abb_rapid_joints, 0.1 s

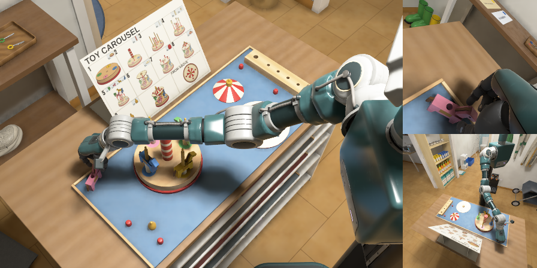R joints 35 15 -8 50 8 -48 23, 693 -290 70, 3 8 -100, 93 -37 -1, 16, tips 15 25 124, 15 69 126, 6 44 74, -10 40 66, -22 39 59. Torso joints 891. Base. Camera 392 365 1193, -1 -56 -83, -100 2 1
MoveAbsJ [35.5,15.5,-8.5,49.7,8.4,-48.3,23.2], vmax, fine, tool0;
g_MoveTo 16.1;
Set_thumb [14.6,25.2,124.5];
Set_index [14.8,68.8,125.7];
Set_middle [6.5,43.7,74.4];
Set_ring [-9.6,40.4,65.6];
Set_little [-21.6,39.5,59.4];
Set_torso [890.7];
Set_base [0.0,0.0,0.0];

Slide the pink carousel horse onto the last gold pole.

g_MoveTo 10.4;
Set_thumb [14.6,30.2,124.4];
Set_index [14.8,62.8,125.7];
Set_middle [6.4,43.8,74.6];
Set_ring [-9.6,40.3,64.9];
Set_little [-21.3,39.4,58.7];
Set_base [0.0,-0.1,0.0];
